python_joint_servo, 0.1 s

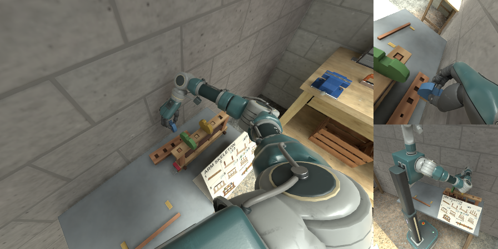R joints 46 39 -52 73 94 -83 -83, 523 -160 247, -4 -1 -100, -23 97 0, 12, tips 15 34 124, 23 62 125, 6 61 125, -10 42 56, -22 42 51. Torso joints 896. Base. Head -27 56. Camera 118 -37 865, 50 -25 -83, -45 -89 0
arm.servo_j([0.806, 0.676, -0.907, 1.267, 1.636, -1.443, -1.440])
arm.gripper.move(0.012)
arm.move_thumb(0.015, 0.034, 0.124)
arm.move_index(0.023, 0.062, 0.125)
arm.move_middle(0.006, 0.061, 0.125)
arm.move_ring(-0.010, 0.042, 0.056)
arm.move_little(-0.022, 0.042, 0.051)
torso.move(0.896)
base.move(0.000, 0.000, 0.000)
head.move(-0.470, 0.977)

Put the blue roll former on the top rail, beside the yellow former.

arm.servo_j([0.849, 0.746, -0.870, 1.354, 1.686, -1.528, -1.385])
arm.gripper.move(0.000)
arm.move_thumb(0.017, 0.059, 0.114)
arm.move_index(0.022, 0.050, 0.121)
arm.move_middle(0.005, 0.048, 0.119)
arm.move_ring(-0.010, 0.041, 0.057)
arm.move_little(-0.021, 0.041, 0.052)
torso.move(0.897)
